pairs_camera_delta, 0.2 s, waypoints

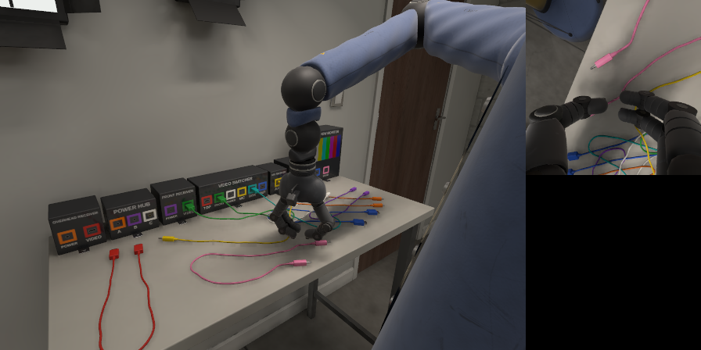R 99 153 719, 5 91 41, -88 -16 45, 16, tips 0 -20 158, 15 18 160, -15 18 160. Base. Camera 423, 0 -95 -33

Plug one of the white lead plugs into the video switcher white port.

position x=+0 y=-11 z=-4 grip=+1 thumb thumb_x=+0 thumb_y=+0 thumb_z=+0 index index_x=+0 index_y=+0 index_z=+0 middle middle_x=+0 middle_y=+0 middle_z=+0
